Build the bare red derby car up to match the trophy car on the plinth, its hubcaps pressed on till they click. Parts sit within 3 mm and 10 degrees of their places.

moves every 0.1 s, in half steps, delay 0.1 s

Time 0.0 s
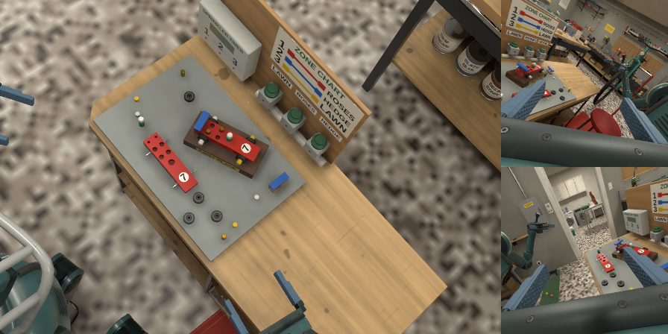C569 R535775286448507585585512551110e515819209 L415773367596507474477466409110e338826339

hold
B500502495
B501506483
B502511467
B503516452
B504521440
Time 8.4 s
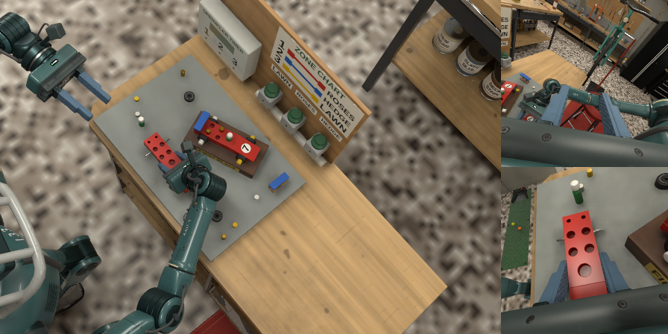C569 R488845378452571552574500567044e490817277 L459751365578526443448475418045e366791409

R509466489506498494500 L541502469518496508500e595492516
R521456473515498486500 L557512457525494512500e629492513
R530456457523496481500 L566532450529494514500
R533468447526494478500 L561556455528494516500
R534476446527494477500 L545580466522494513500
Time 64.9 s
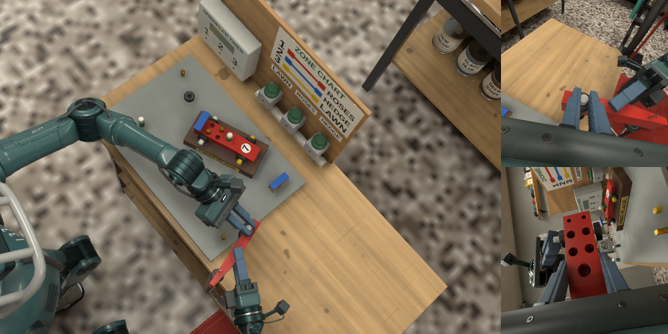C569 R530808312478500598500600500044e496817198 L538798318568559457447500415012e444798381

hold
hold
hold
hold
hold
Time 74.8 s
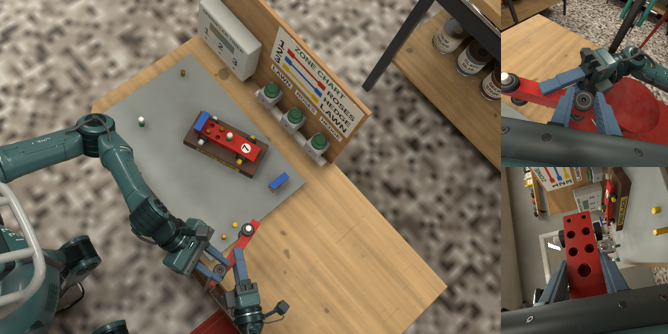C569 R530809312478500598500600500044e496817198 L523798294572558461452500412029e449802373

L500512500
L500508500
hold
hold
L500500500500500500516
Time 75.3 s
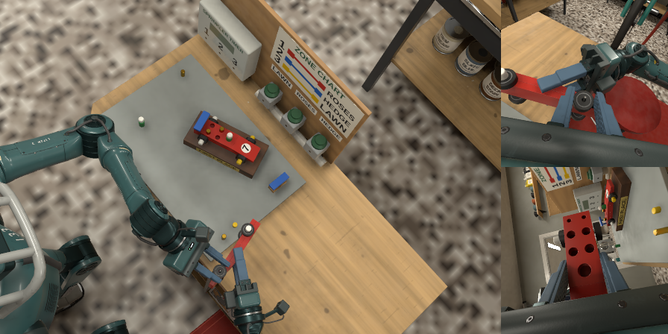C569 R530809312478500598500600500044e496817198 L523800294572558461452500412029e448803374

hold
hold
hold
hold
L489496507
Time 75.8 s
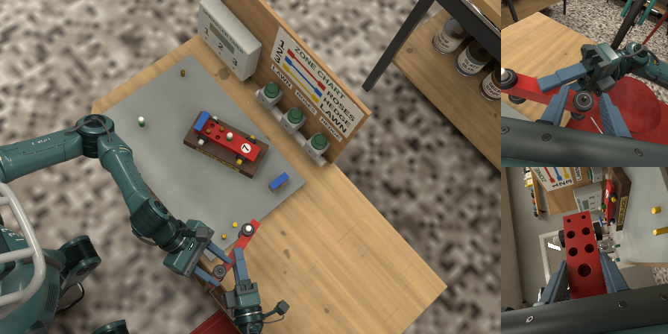C569 R530809312478500598500600500044e496817198 L523800294572558461452500412045e448803374

L472490516
L465496533
L471514550500502500500
L490542566500504500500
L511564573500506500500
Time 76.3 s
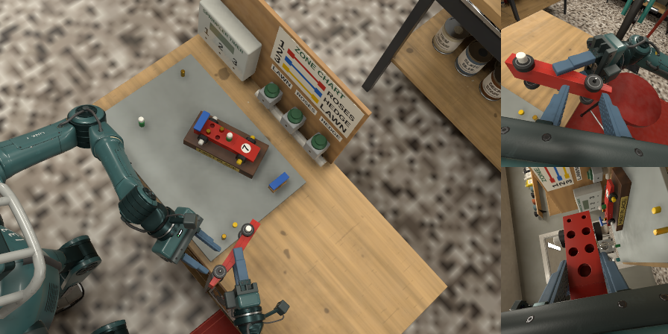C569 R530809312478500598500600500044e496817198 L516802303572557460452500412045e443805380

L524574574
L528578574500504500500
L527578573500506500500
L526576575500506500500e460512525
L525574572501504498500
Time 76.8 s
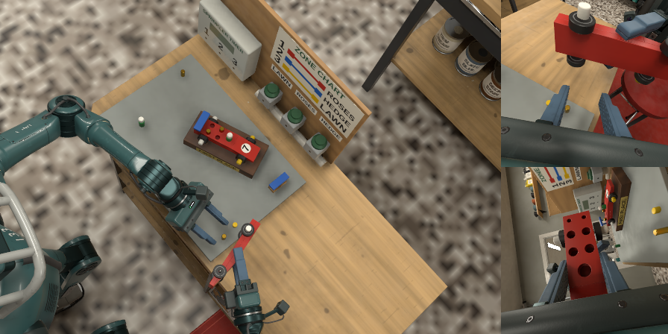C569 R530809312478500598500600500044e496817198 L523821323569557456447499415045e428813389

L524568567501504498500
L521558556
L515542541502502501500
L508522523
L502508508
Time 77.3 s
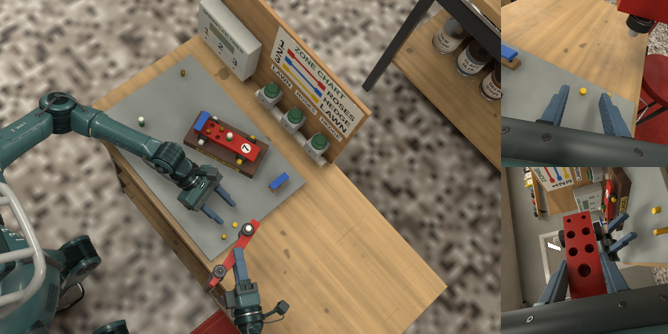C569 R530809312478500598500600500044e496818198 L529836337568558455445500417045e422815392

hold
hold
L500500500
L500500500500500500483
L509504492
L522512478
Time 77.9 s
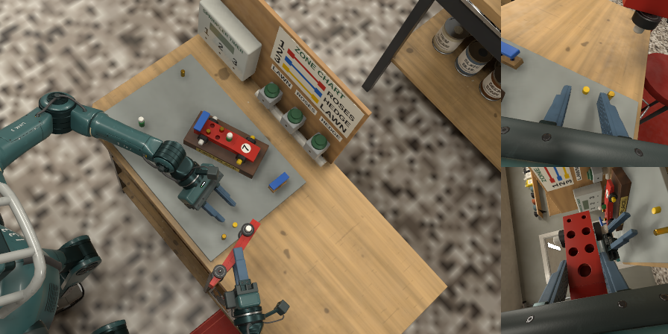C569 R530809312478500598500600500044e496818198 L529837338568558455445500417035e422815392

L528522472
L528532472
L520536482
L511534490
L504522498498500499500
